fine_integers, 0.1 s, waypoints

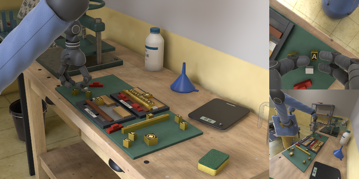R 589 -361 930, -1 0 -100, 0 100 0, 20, tips 0 -22 158, 15 20 160, -15 21 160. Base. Camera -680 -1281 1626, 81 41 -42, 45 -89 1
58916,-36064,92989,-60,-31348,11,1966,0,-2174,15843,1517,2029,16019,-1517,2055,16008,0,0,0

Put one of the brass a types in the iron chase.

58945,-35901,91695,100,-31337,25,1826,0,-1987,15850,1517,1844,16027,-1517,1870,16016,-27,42,5
